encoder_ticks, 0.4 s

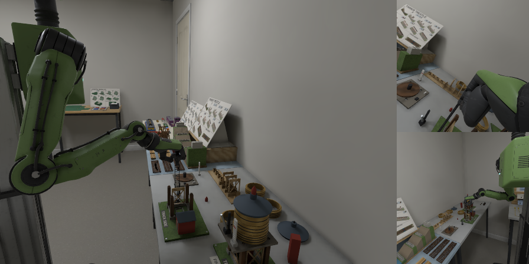R joints -24 23 134 -55 32, 408 -230 185, 34 4 -94, 93 -17 33, 0, tips 21 44 80, 17 46 124, 6 44 74, -10 40 66. Torso joints 830. Base. Camera 33 -926 524, 54 80 -26, 83 -55 3
1780,2310,3572,1423,2410,0,21,44,80,17,46,124,6,44,74,-10,40,66,830,0,0,2048

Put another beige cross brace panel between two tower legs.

1793,2326,3615,1372,2426,0,21,45,80,18,46,124,6,44,74,-10,40,66,830,0,0,2048
